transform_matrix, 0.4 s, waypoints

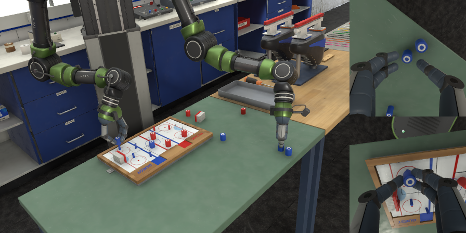R 271 -87 66, -3 5 -100, -43 90 6, 10, tips 0 -14 145, 12 15 147, -12 13 147. L 520 468 48, -5 3 -100, 82 -57 -6, 31, tips 0 24 145, 12 -24 147, -12 -24 147. Base. Camera 1386 -126 693, -86 21 -46, 29 95 -10
right matrix: -0.902 -0.431 -0.028 0.271 -0.432 0.900 0.054 -0.087 0.002 0.061 -0.998 0.066; gripper: 0.010; thumb: 0.000 -0.014 0.145; index: 0.012 0.015 0.147; middle: -0.012 0.013 0.147
left matrix: 0.571 0.820 -0.049 0.520 0.821 -0.570 0.031 0.468 -0.003 -0.058 -0.998 0.048; gripper: 0.031; thumb: 0.000 0.024 0.145; index: 0.012 -0.024 0.147; middle: -0.012 -0.024 0.147
base: 0.000 0.000 0.000

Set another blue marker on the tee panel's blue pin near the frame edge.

right matrix: -0.902 -0.430 -0.040 0.273 -0.432 0.898 0.082 -0.087 0.001 0.092 -0.996 0.059; gripper: 0.000; thumb: 0.000 -0.001 0.139; index: 0.012 0.004 0.143; middle: -0.012 0.002 0.143
left matrix: 0.571 0.819 -0.051 0.519 0.821 -0.570 0.039 0.467 0.003 -0.064 -0.998 0.038
